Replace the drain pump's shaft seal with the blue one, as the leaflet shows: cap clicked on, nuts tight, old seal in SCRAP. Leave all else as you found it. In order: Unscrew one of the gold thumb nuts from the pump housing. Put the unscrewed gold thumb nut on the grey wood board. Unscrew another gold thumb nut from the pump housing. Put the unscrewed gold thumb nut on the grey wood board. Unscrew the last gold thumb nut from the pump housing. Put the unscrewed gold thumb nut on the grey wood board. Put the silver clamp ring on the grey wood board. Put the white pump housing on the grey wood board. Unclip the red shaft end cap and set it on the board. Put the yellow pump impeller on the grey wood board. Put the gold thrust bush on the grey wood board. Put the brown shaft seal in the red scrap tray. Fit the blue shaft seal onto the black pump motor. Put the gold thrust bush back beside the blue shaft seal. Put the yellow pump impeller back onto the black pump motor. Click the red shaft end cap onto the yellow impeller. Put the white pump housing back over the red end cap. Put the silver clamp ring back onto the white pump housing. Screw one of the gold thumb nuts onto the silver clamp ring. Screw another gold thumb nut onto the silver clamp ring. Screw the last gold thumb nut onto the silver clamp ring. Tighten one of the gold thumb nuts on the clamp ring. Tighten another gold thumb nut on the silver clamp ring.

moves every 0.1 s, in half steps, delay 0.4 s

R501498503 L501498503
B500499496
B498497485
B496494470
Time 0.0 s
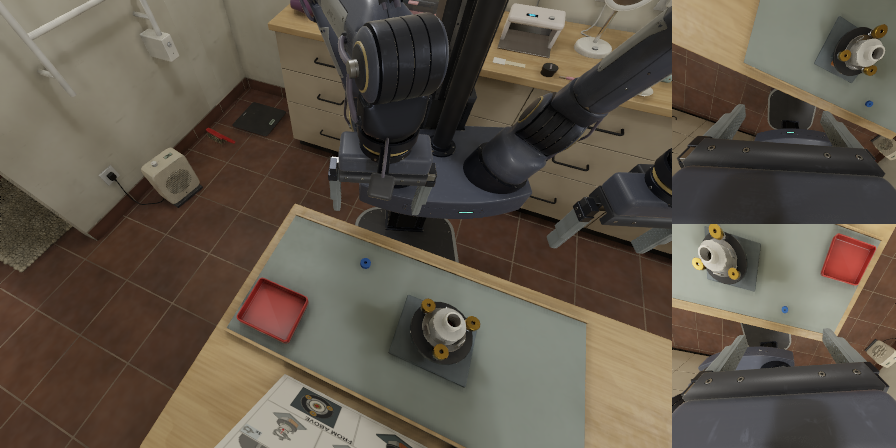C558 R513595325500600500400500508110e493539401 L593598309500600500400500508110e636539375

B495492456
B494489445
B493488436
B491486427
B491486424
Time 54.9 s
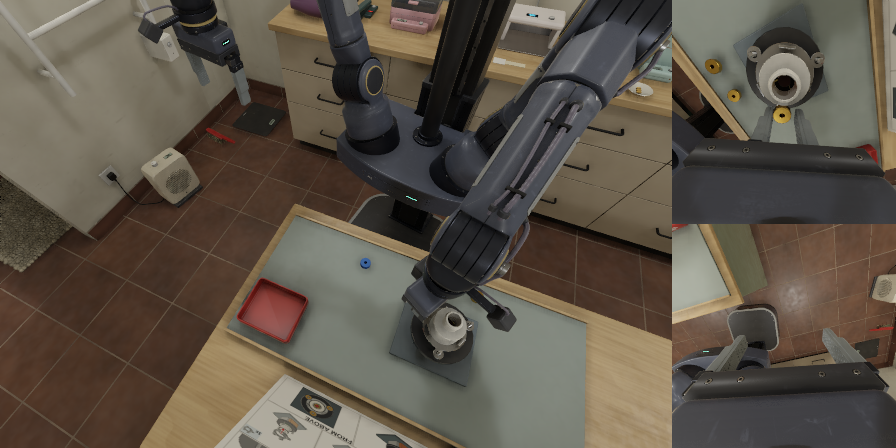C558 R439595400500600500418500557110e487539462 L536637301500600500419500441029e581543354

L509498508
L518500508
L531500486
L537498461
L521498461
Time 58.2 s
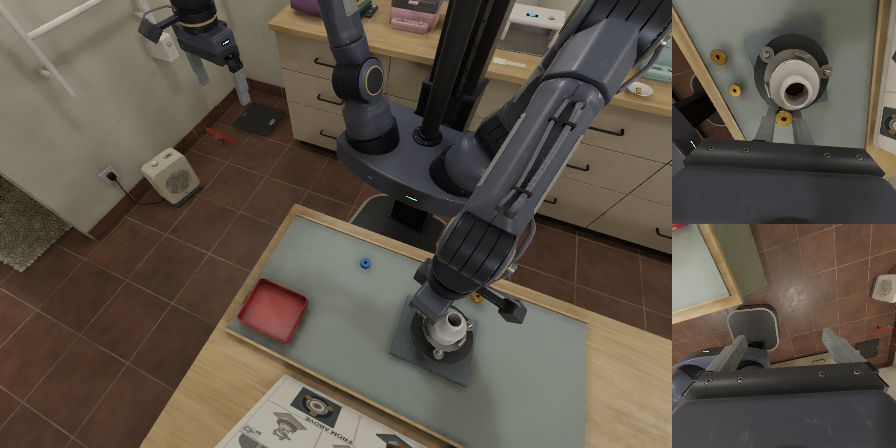C558 R439595400500600500418500557110e487539462 L539637298500600500442500419023e580543355

L502498501
L502496501
L502482501
L501466505500504500500
L506462522500526500500
L509468540499550502500
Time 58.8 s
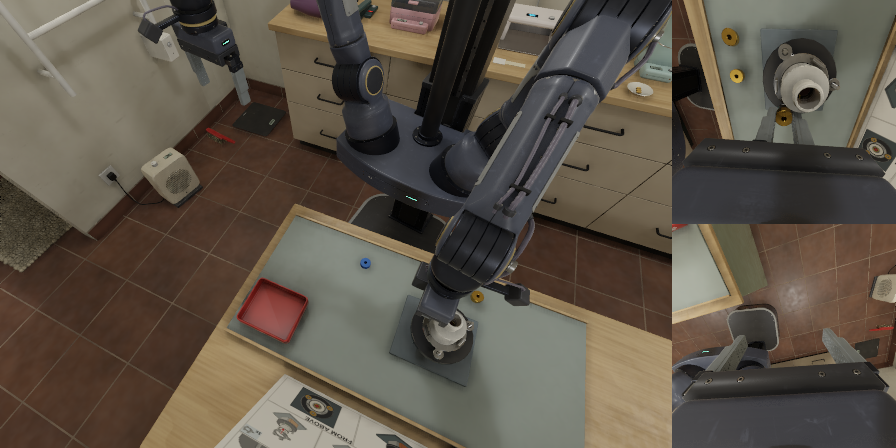C558 R439595400500600500418500557110e487539462 L539637298500600500454500411022e580543355

L512488555500566500500
L514506564500570500500
L511524564500572500500
L509538559500572500500
L510550546500572500500
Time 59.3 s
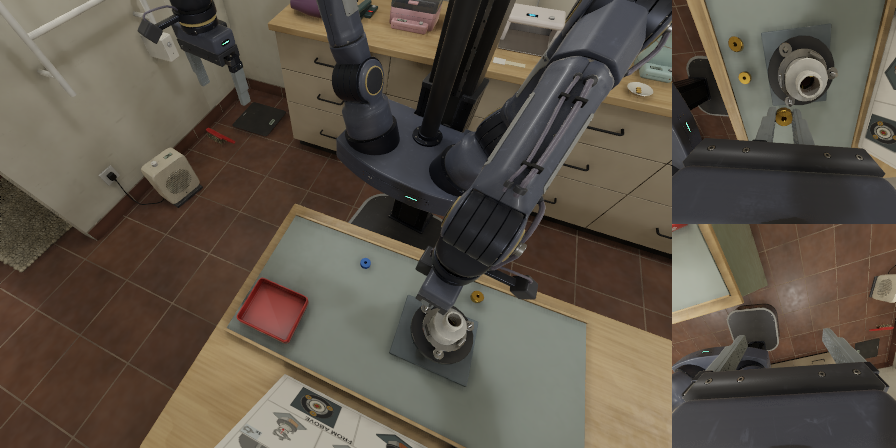C558 R439595400500600500418500557110e487539462 L541630306500600500429500429023e588540360

L509558533500570500500
L506566522500572500500
L503568515500572500500
L504562509500566500500
L504554505500556500500
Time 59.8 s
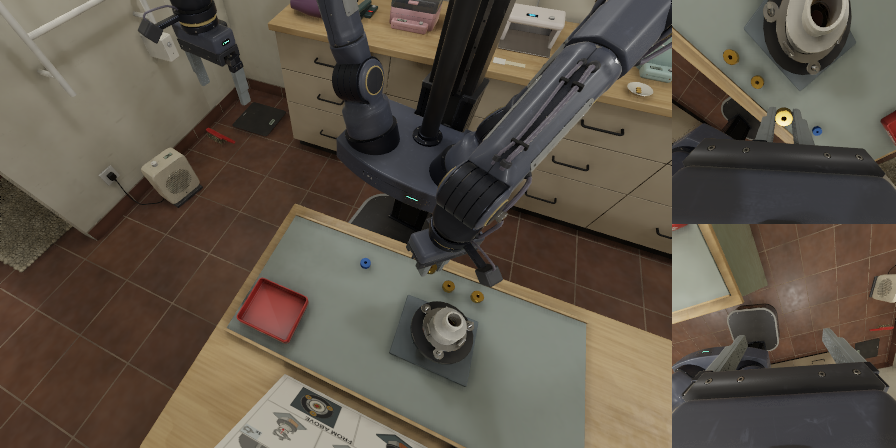C558 R439595400500600500418500557110e487539462 L543639318500600500402500481023e593539361

L502536504500534500500
L501520503500512500514
hold
hold
hold
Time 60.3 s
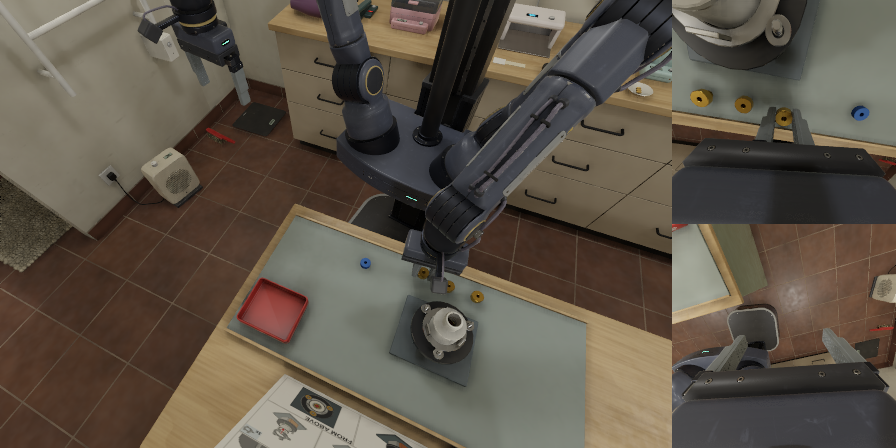C558 R439595400500600500418500557110e487539462 L544656321500600500408500538023e588542354

hold
hold
hold
hold
L502484501
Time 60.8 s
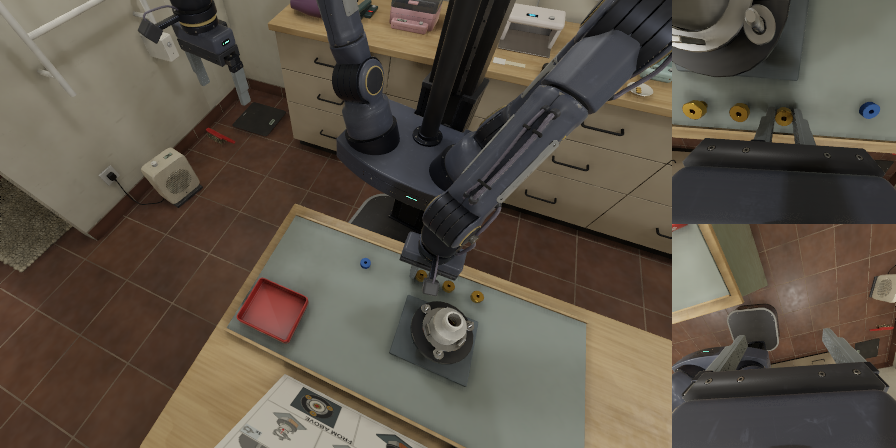C558 R439595400500600500418500557110e487539462 L544657321500600500408500540037e587543354

L503466499
L502440497
L502422492500500500540
L501410478500500500540
L503408460500500500540
L505424436500500500540
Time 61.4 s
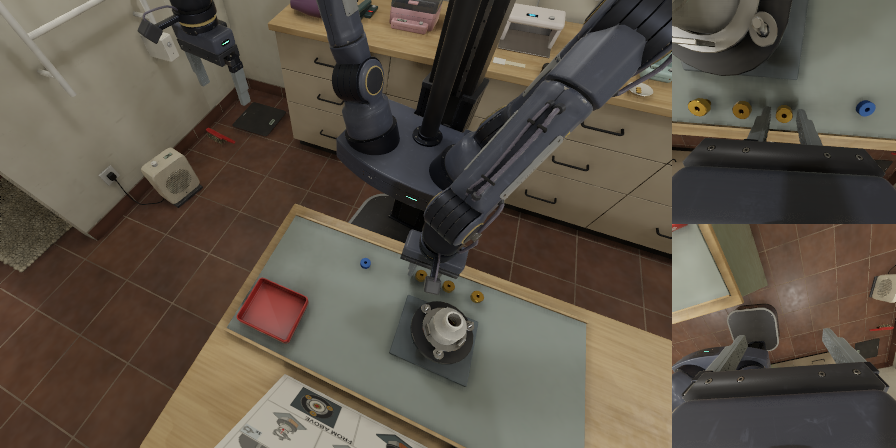C558 R439595400500600500418500557110e487539462 L544653321500600500408500540037e591541357

L507444413500500500540
L508470403500500500533
L507486405
L507500421
L507510437
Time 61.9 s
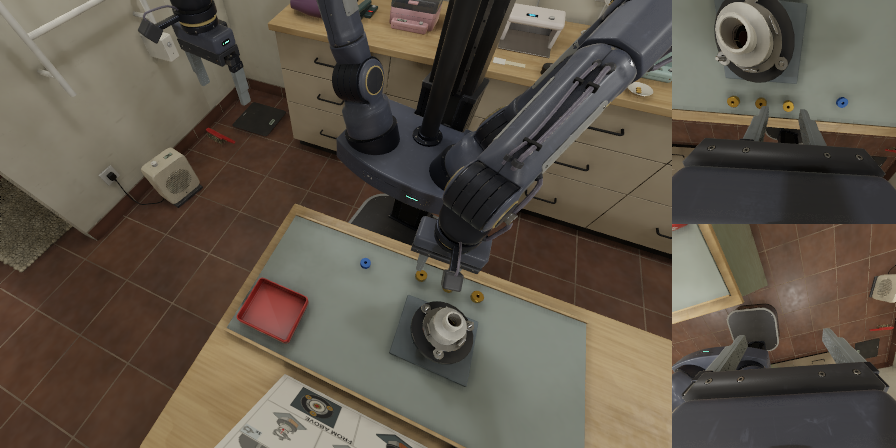C558 R439595400500600500418500557110e487539462 L544631310500600500408500540058e596540358

L503516463
L502516485
L502508497
hold
L502500501500500500500
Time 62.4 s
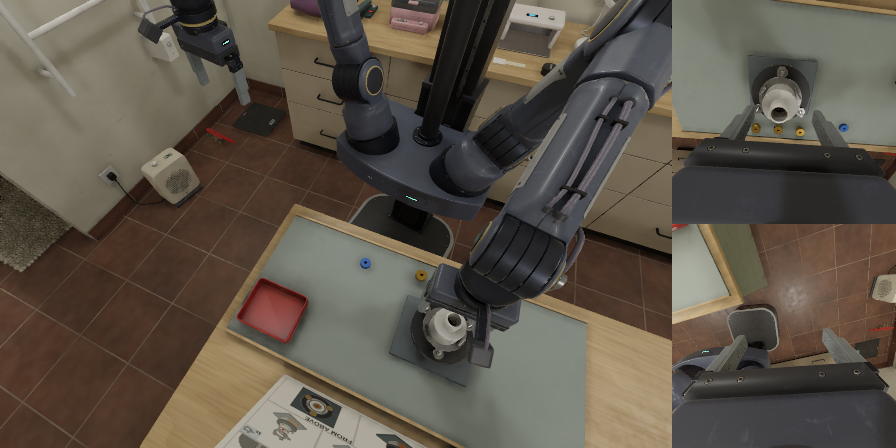C558 R439595400500600500418500557110e487539462 L545630288500600500408500540084e589545348

hold
hold
L502510501
L502524501
L502534501
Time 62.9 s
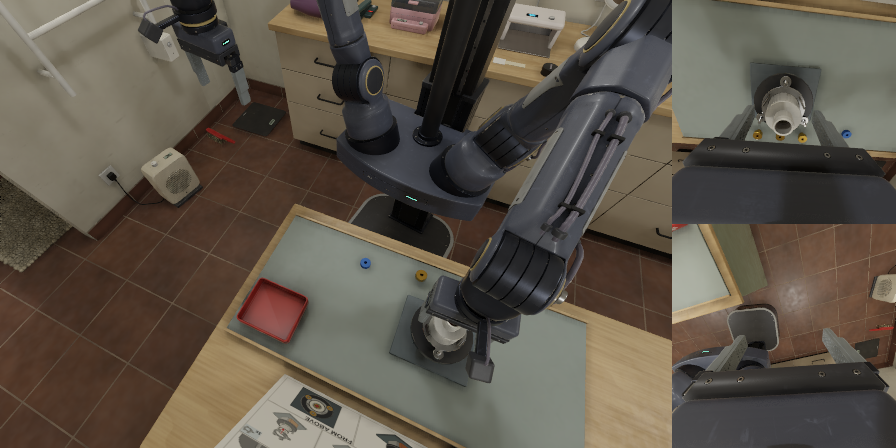C558 R439595400500600500418500557110e487539462 L545632287500600500408500540084e588546347

L502532501
L501524503
L501514503
L502506501
L502502501
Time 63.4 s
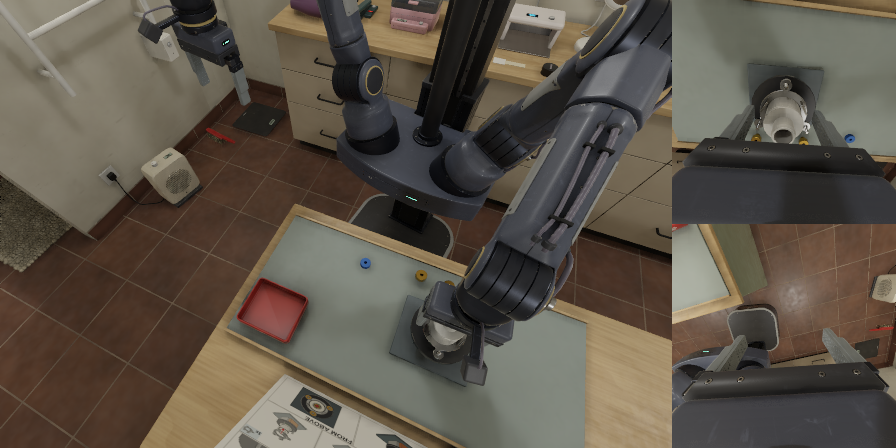C558 R439595400500600500418500557110e487539462 L546639287500600500408500540084e587547346

hold
L502498501500500500477
hold
hold
hold
hold
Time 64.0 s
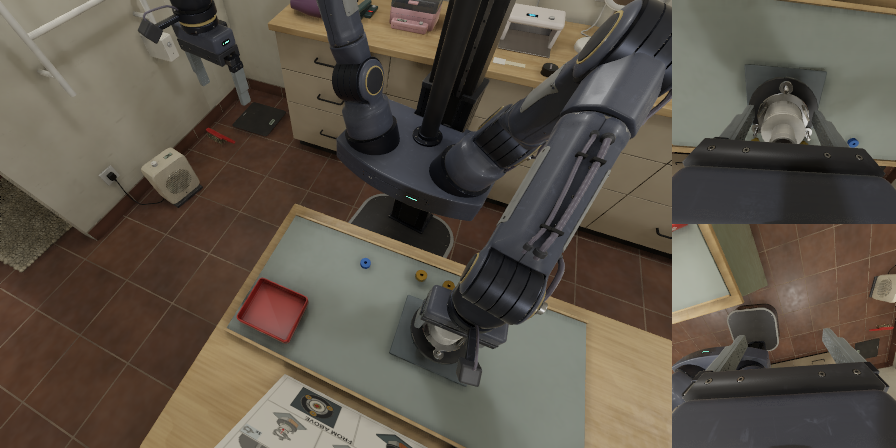C558 R439595400500600500418500557110e487539462 L545640287500600500408500540084e586547345

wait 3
L501484503
L501470503
L501456503
L500448500
L500438500
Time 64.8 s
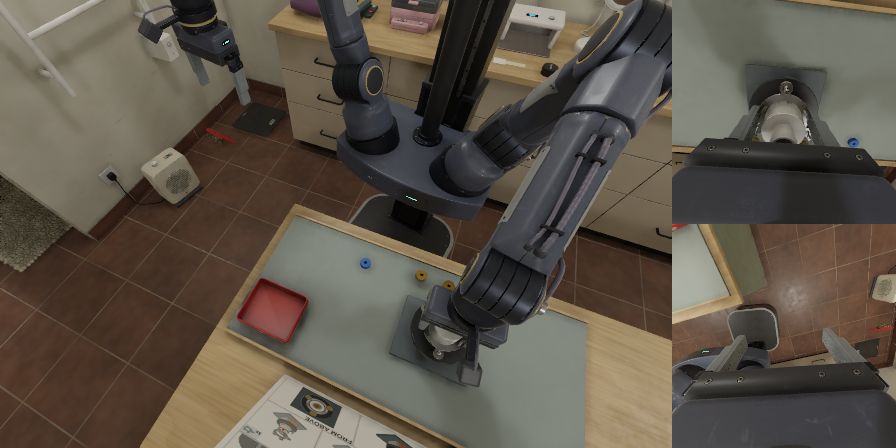C558 R439595400500600500418500557110e487539462 L546640287500600500408500540068e587547345

L504434500
L521438500
L539448500
L567476497
L589502494
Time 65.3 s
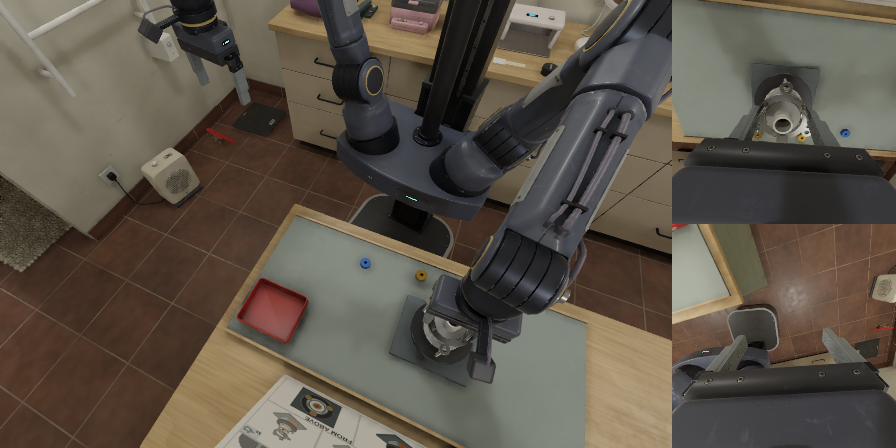C558 R439595400500600500418500557110e487539462 L545627287500600500408500540068e589545349

L599526493
L595538496
L587552498
L578566497
L562578497
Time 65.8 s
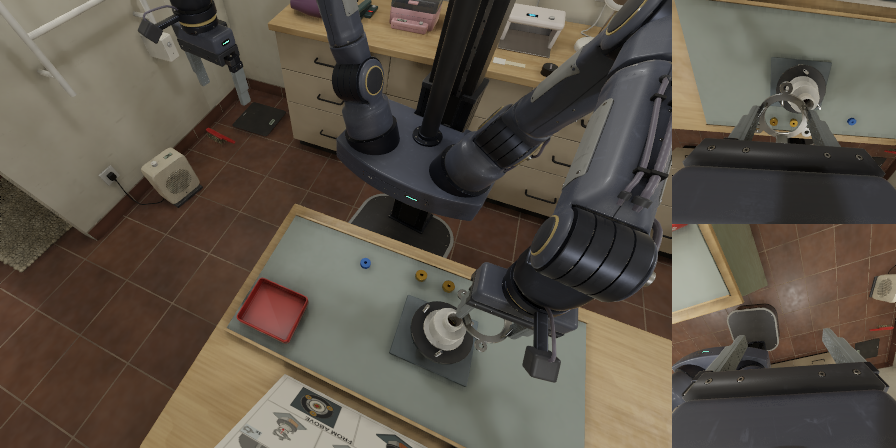C558 R439595400500600500418500557110e487539462 L563621286500600500408500540068e599543353

L548588498
L532590500
L520582502
L511568502
L504554500
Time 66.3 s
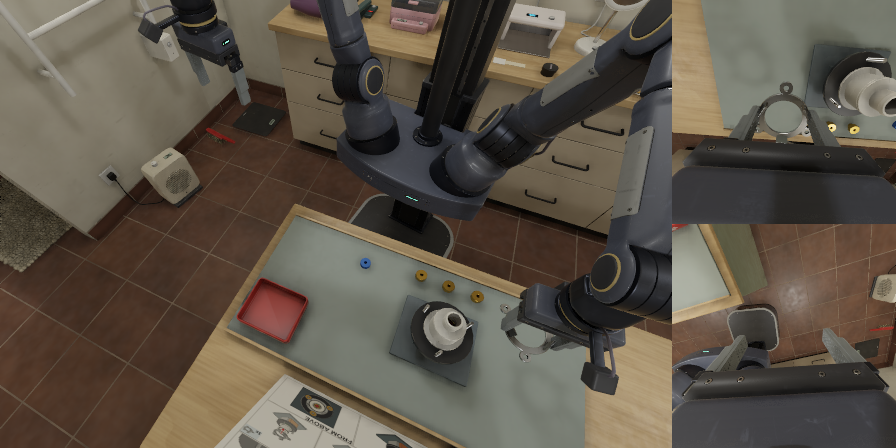C558 R439595400500600500418500557110e487539462 L581637285500600500408500540068e603544350

L502534501
L501520503500500500512
hold
hold
hold
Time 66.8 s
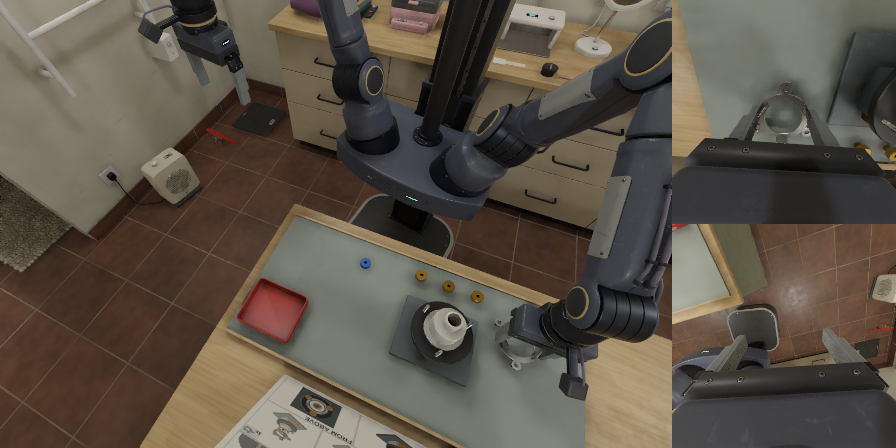C558 R439595400500600500418500557110e487539462 L585657284500600500408500540068e600548343

hold
hold
L502482501
L500462500
L497436501
L494420503
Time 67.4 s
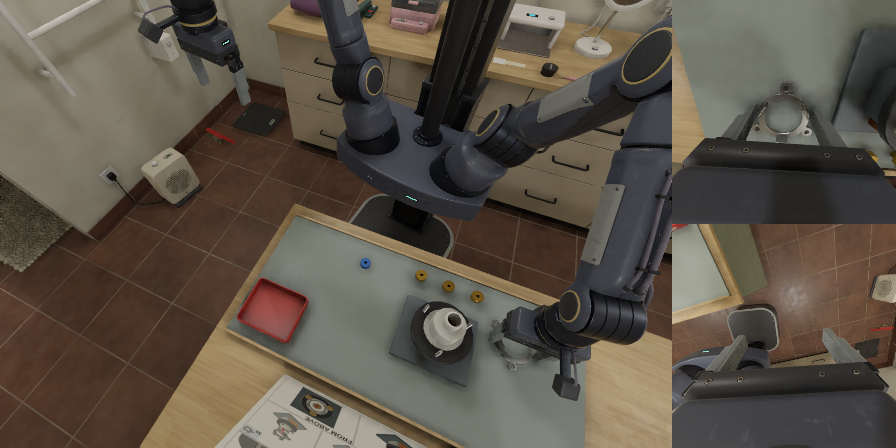C558 R439595400500600500418500557110e487539462 L585658284500600500408500540080e600549342

L485408505
L472400504500500500464
L455408506
L437420509
L418440512
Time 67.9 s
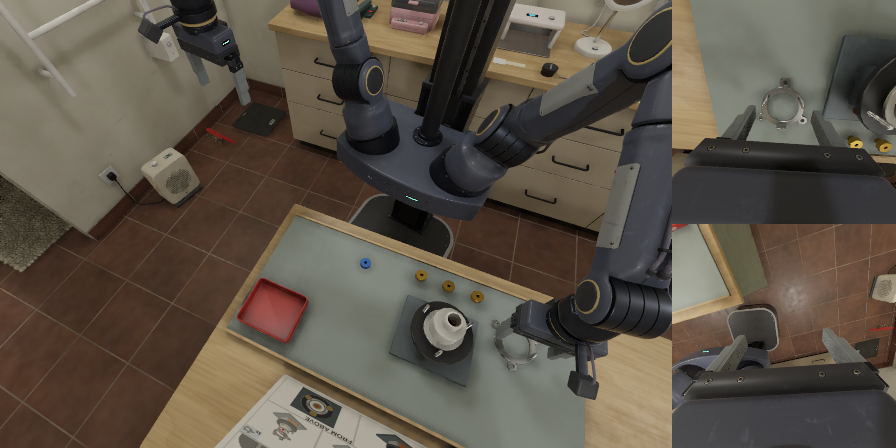C558 R439595400500600500418500557110e487539462 L584644285500600500408500540080e603544350

L409460514
L404476513
L407486513
L424498511
L444506509
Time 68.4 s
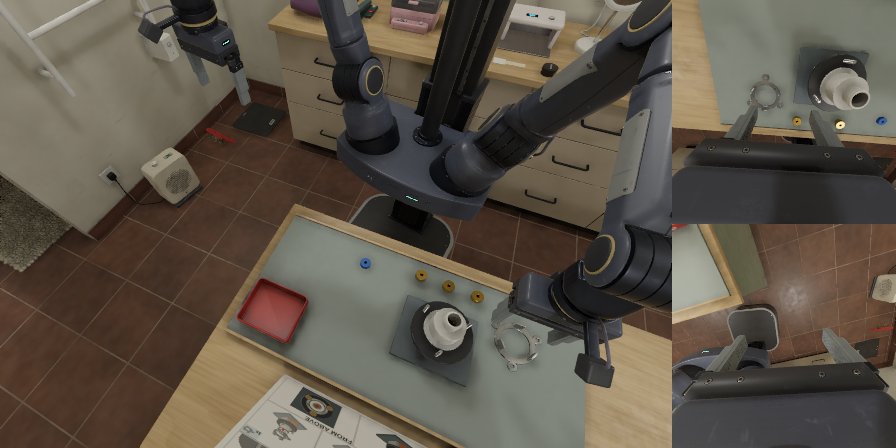C558 R439595400500600500418500557110e487539462 L568623287500600500408500540060e600542354

L466512506
L484512504
L495508504
L499502502
hold
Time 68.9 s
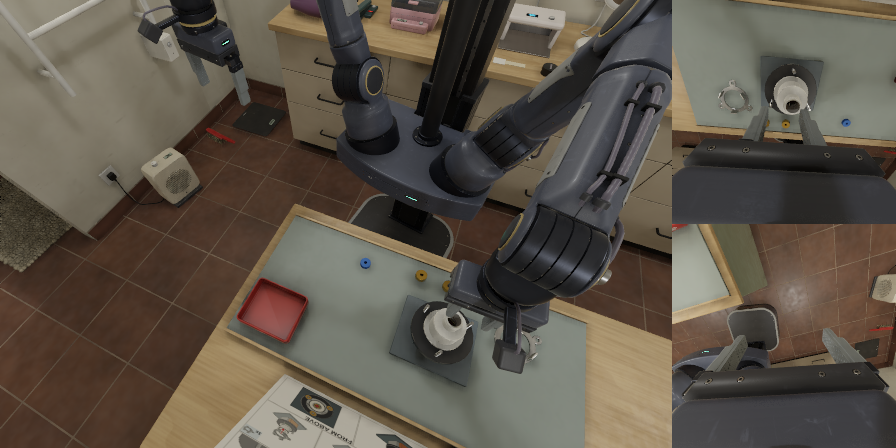C558 R439595400500600500418500557110e487539462 L547622289501600500408500540044e592544351

hold
L502516501
L502534501
L503534502
L502520501500500500476
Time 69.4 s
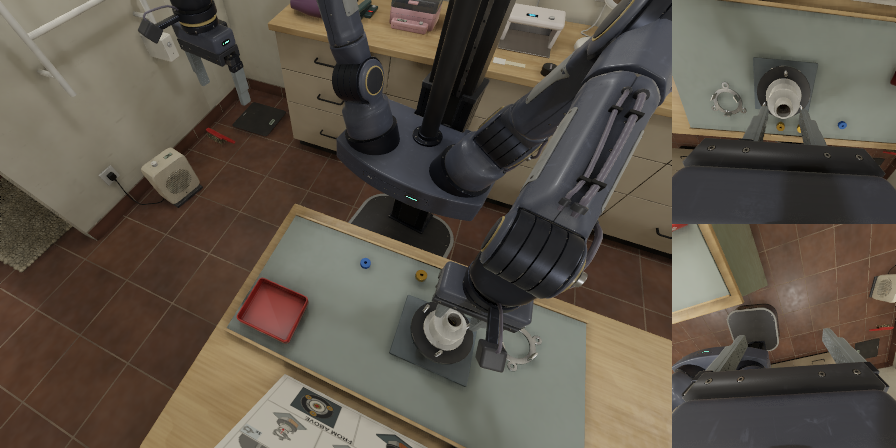C558 R439595400500600500418500557110e487539462 L546624289500600500408500540044e591544350

L502510501
hold
hold
hold
hold
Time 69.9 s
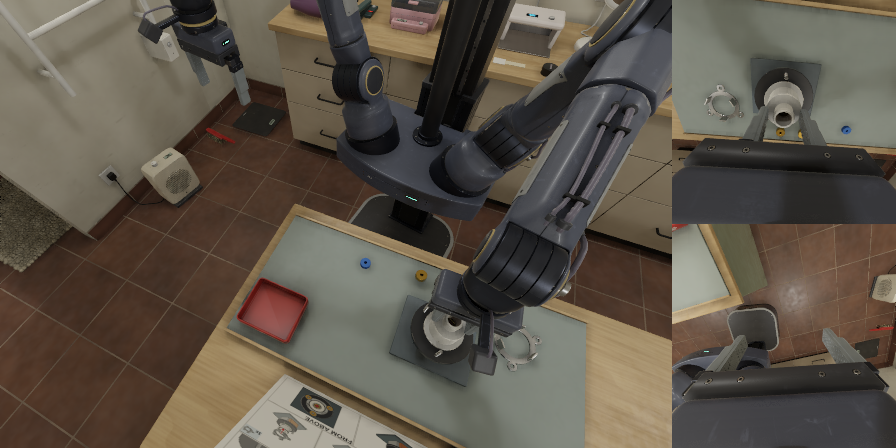C558 R439595400500600500418500557110e487539462 L546630289500600500408500540044e590545349

hold
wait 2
L502484501
L502466501
L501450503
L504446500
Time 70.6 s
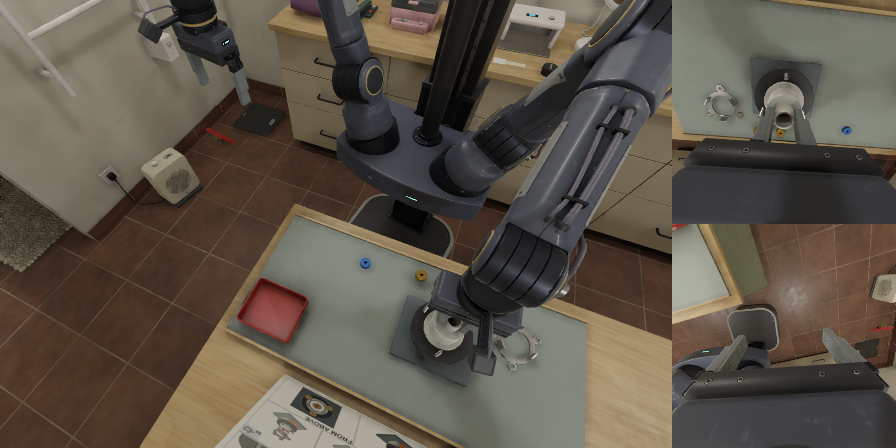C558 R439595400500600500418500557110e487539462 L546630289500600500408500540027e590545349

L514448488
L529458471
L546482448
L561506431
L567526426
